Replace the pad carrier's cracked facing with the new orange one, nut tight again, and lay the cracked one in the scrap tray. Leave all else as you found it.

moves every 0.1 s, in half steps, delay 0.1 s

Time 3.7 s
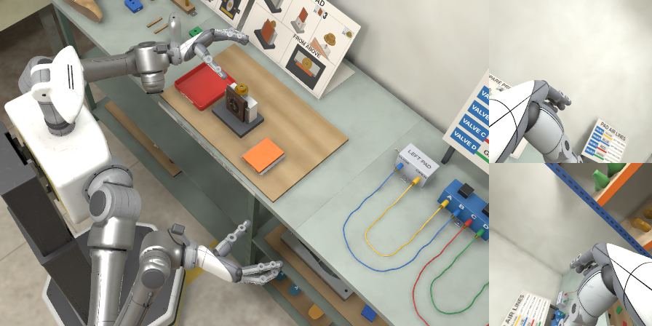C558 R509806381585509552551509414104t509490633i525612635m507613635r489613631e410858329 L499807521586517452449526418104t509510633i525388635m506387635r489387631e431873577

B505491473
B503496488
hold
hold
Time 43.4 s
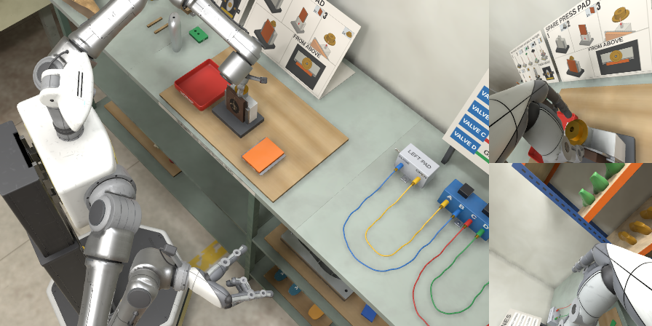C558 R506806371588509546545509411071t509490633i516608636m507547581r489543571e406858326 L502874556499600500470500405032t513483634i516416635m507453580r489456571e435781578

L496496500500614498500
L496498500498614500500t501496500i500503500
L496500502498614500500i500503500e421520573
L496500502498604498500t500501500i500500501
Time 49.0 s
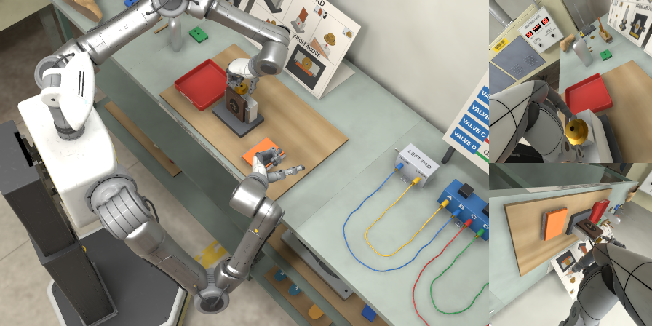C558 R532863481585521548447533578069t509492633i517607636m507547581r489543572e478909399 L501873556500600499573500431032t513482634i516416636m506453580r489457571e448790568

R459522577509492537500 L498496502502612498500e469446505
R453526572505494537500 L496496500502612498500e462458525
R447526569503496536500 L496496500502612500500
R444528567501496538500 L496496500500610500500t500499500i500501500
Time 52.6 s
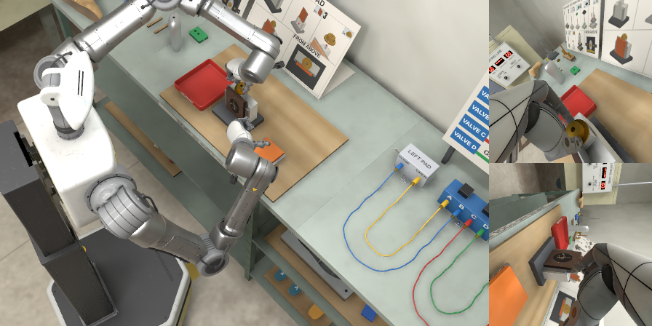C558 R509878512557562554435494576069t509492633i517607636m507547581r489543572e475913426 L501873556500600500569500427013t515471634i516431636m507452568r489453560e447790568

L502500500500390500500t501481495
L500500500498388498500t501482495
R498498500 L500500500498388498500t500482495
L500500502498388498500t500482495
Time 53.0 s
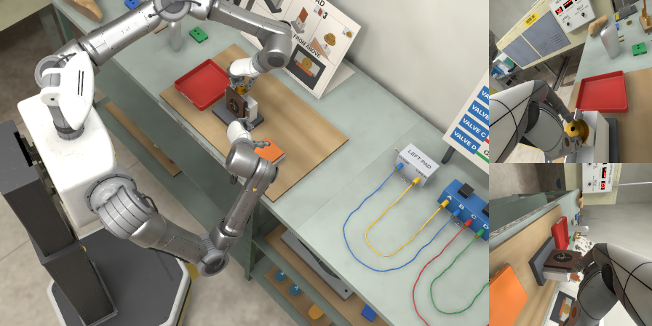C558 R509878512557562554435494576069t509492633i517607636m507547581r489543572e475913426 L501873556500600500600500500013t515470634i516431636m507452568r489453560e449802572

L500500502500388500500t500482494e474530548
L500500502500388500500t500482494
L500500502498388498500t500482494
L500500504498386496500t500482495
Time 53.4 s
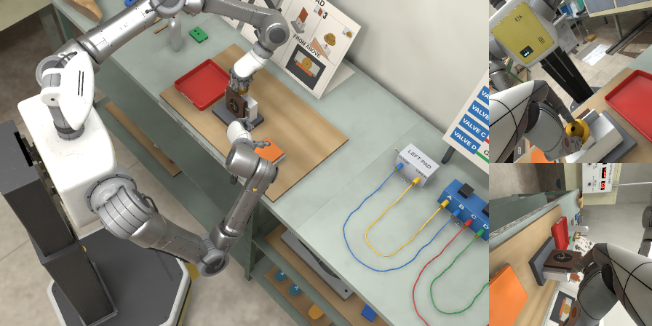C558 R510878512557562554435494576069t509492633i517607636m507547581r489543572e475913426 L501873555499600501569500572013t515470634i516431636m507452568r489453560e441805585

L500500504498386498500t500482495e423488573
L500500504498390498500t500482495
L498498502498402498500t500482495
L498498502498440498500t500482495
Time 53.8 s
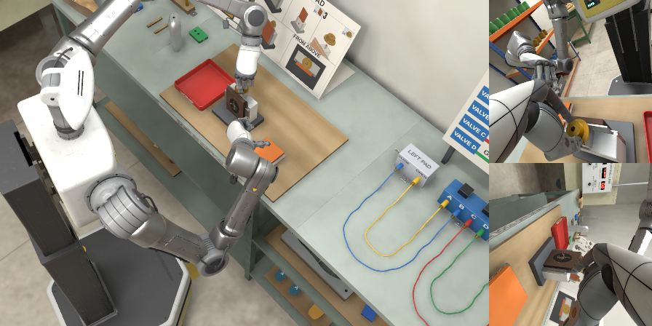C558 R509878512557562554435494576069t509492633i517607636m507547581r489543572e475913426 L501873556499600501498499600013t515471634i516431636m507452568r489453560e425800598

L498496502t500481495
L498492502t500481495
L498490502t500482494
Lt500482494
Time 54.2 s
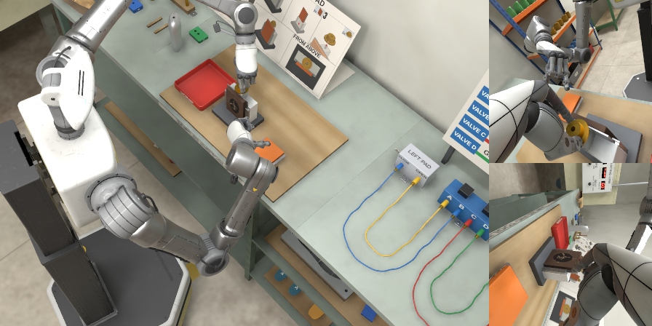C558 R510878512557562554435494576069t509492633i517607636m507547581r489543572e475913426 L501873556500600500489500599013t515470634i516431636m507452568r489453560e422799600

Lt500482494
L498496500t500482495i504522492
Lt500482495
Lt500482495
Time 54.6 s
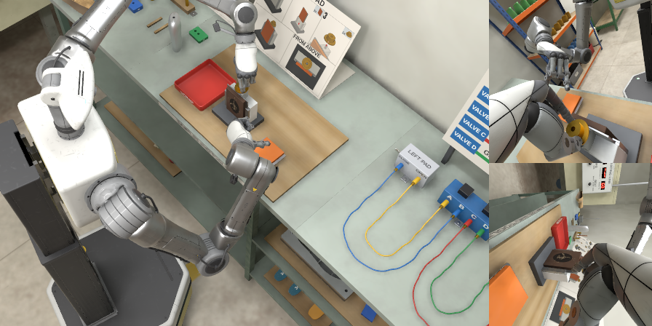C558 R510878513557562554435494576069t509492633i517607636m507547581r489543572e475913426 L501873556500600499489501599013t515470634i517431636m507452568r489453560e422799600

L498490502t499482495
L498484502t499481495
L496474502t499481495
L489466505500498500500t499481495
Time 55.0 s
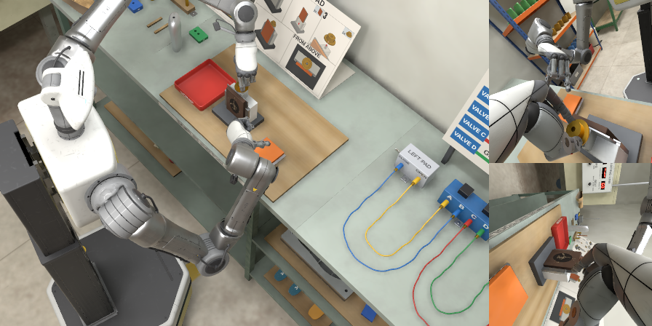C558 R510878513557562554435494576069t509492633i517607636m507547581r489543572e475913426 L501870556500600500489500599014t515471634i517432635m507452568r489453560e421798600

L471468513500496500500t500480494i503520493
R496498500 L451472526500492500500t500480494
R491498507 L430482540500488500500t500480494
R484498519502500498500 L413492550500486500500t500480494
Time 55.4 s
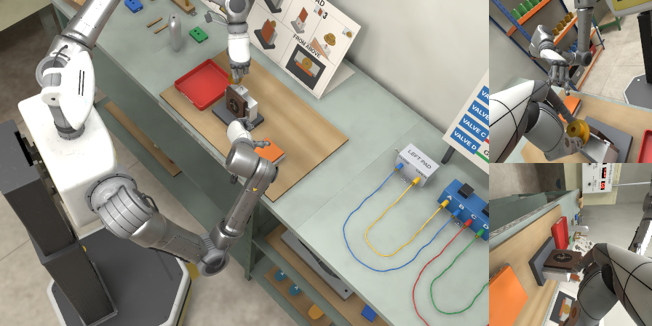C558 R509878513557562554435494576069t509492633i517607636m507547581r489543572e475913426 L492865561500600500483500599013t515471634i517432635m507452568r489453560e410794605

R474498538e510494503 L407498554500486500500t500480494e405488533
R465498551502500496500e513492507 L407498554500486502500t500480494e405490527
R461498557502500496500e510492519 L409498552500488502500t500480494e403496523
R458496562504500496500e512490521 L409500552500486502500t500480494e402500519
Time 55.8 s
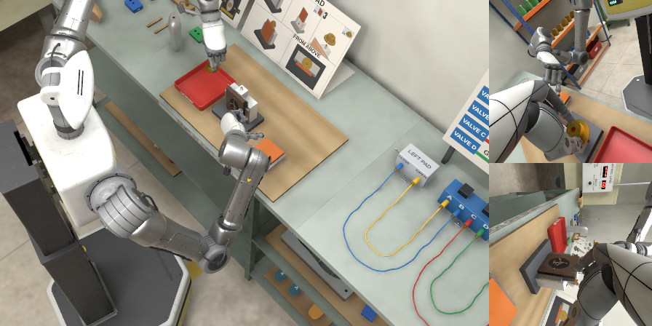C558 R503878523559560555435495576069t509492633i517607636m507547581r489543572e476912429 L473865573501600500473500596013t515471634i517432635m507452568r489453560e388792611

R456496564504500496500e516486522 L409504552500486502500t500480494
R456496562505500494500e520484522 L413512550500488502500t500480494
R456498562504498496500e520484526 L417524547500488502500t500480494
R461498557504498496500e524480524 L424536543500488502500t500480494
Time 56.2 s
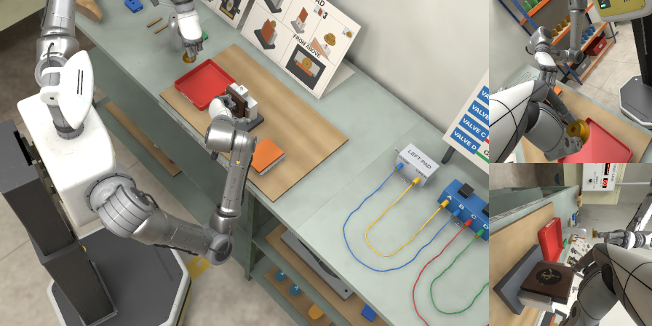C558 R494878538561557556435495576069t509492633i517607636m507547581r489543572e480909434 L454868584501600500464501593013t515471634i517432635m507452568r489453560e367793614

R470498543e514486521 L426542541500488502500t500480494
R479498528504500498500e502496518 L426544541502490502500t500480494
R489496513e497500512 L426544539502490500500t500480494
R496496502 L426544539500488500500t500480494
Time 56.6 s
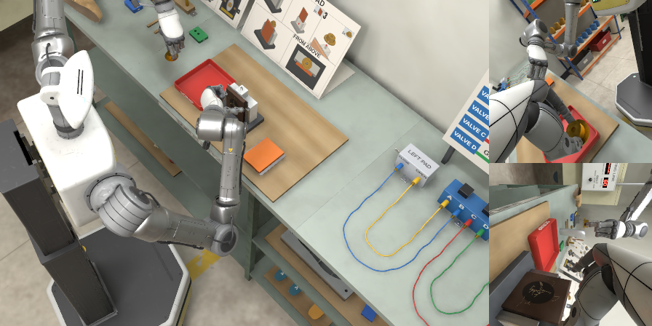C558 R489878545562555557435494576069t509492633i517607636m507547581r489543572e482907438 L439878594501600500456500590013t515471634i517432635m507452568r489453560e351798613

L428542538500488500500t500480494
L434540536500490502500t500480494
L449530527502492502500t501480494
L466520519t501480494
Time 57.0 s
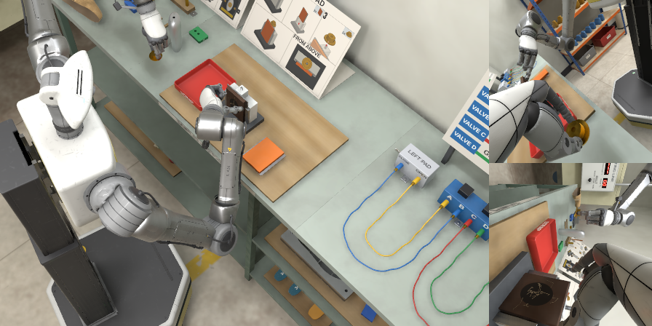C558 R489877545561555557435494576069t509492633i517607636m507547581r489543572e482907438 L425886602500600500449500586013t515471634i517432635m507452568r489453560e340801611

L483508507500498500500t501480494
L494500499t501480494
Lt501480494
L500496498502500500500t501480494
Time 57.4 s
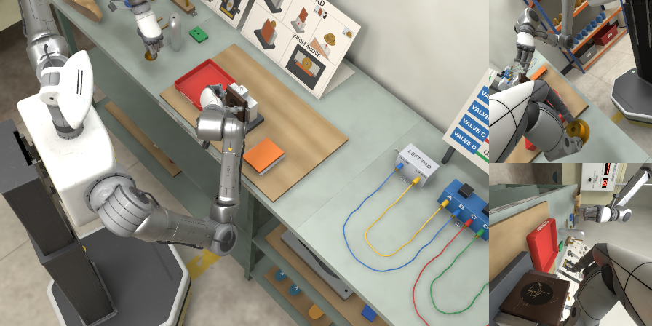C558 R490877545561555557435494576069t509492633i517607636m507547581r489543572e482907438 L423888603500600499448501586013t515471634i517432635m507452568r489453560e338801610

Lt501480494
Lt501480494
Lt501480494
Lt501480494
L501496494t501480494
R500498496 Lt501480494
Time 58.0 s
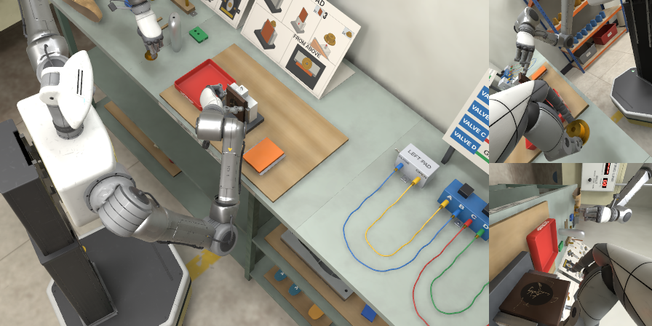C558 R489877545561555557435494576069t509492633i517607636m507547581r489543572e482907438 L423888603500600500448500586013t515471634i517432635m507452568r489453560e338801610

L501496494t501480494
Lt501480494
Lt501480494
Lt501480494
R502502500 Lt501480494
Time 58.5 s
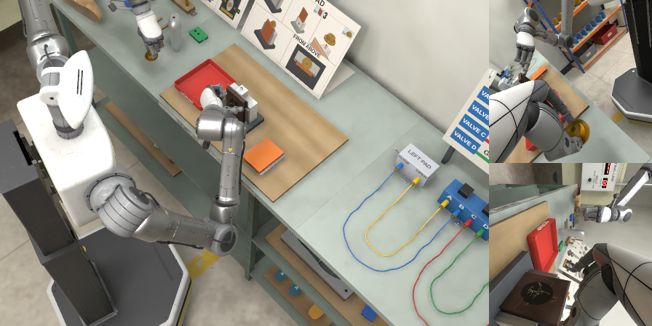C558 R490877545561555557435494576069t509492633i517607636m507547581r489543572e482907438 L423888603500600500448500586013t515471634i517432635m507452568r489453560e338801610

R510508505 Lt501480494
R515512509500498500500 Lt501480494
R521516514 L500498498t501480494
R519516516 Lt501480494
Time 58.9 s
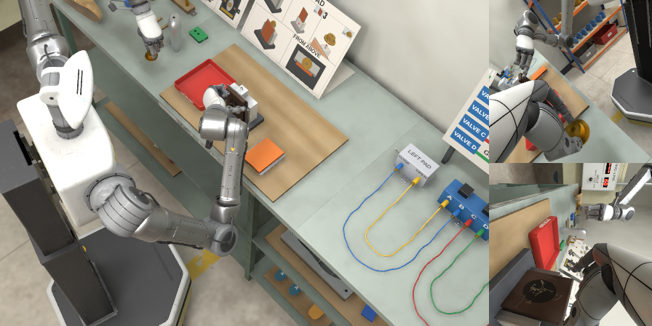C558 R493880547561555557434494575069t509492633i517607636m507547581r489543572e482907438 L423888603500600500448500586013t515471634i517432635m507452568r489453560e338801611

R515512513 Lt501480494
R507506507 Lt501480494
Lt501480494
Lt501480494i502519494
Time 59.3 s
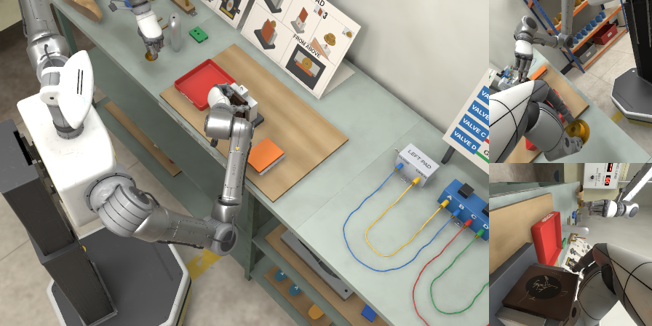C558 R495882550561555557434494575069t509492633i517607636m507547581r489543572e482907438 L424888603500600500448500586013t515471634i517432635m507452568r489453560e338801611

Rt501504501i500502500 Lt501480494
Rt501507501i500498500 Lt501480494
Lt501480494i503520493
Rt501504500i500495500 Lt501480494
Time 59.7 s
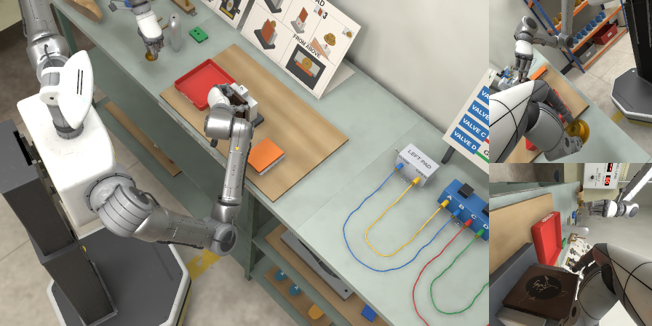C558 R495882550561555557434494575061t510499634i517605636m507547581r489543572e482907438 L424888603500600500448500586013t515471634i516431636m507452568r489453560e338801611

Rt501504500 Lt501480494
Rt501504500i500497500 Lt501480494
Rt501504500i500496500 Lt501480494
Rt501504500 Lt501480494
Rt500501500i500501500 Lt501480494
Rt500511500i500490501m500500498r500500498 Lt501480494
Rt501522500i501478501m500500496r500500497 Lt501480494
Rt501530498i501470499r500500497 Lt501480494
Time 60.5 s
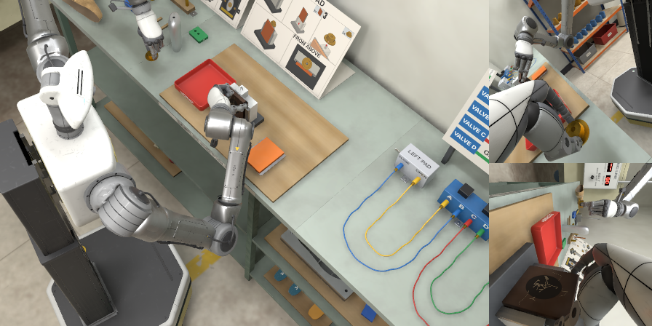C558 R495882550561555557434494575052t511505634i517599636m507547578r489543570e482907438 L424888603500600500448500586013t515471634i516431636m507452568r489453560e338801611

Rt501530498m500500497r500500497 Lt501480494
Rt501531497i501470498m500500497r500500497 Lt501480494
Rt502530497m500500497r500500497 Lt501480494
Rt501530497m500500497r500500497 Lt501480494
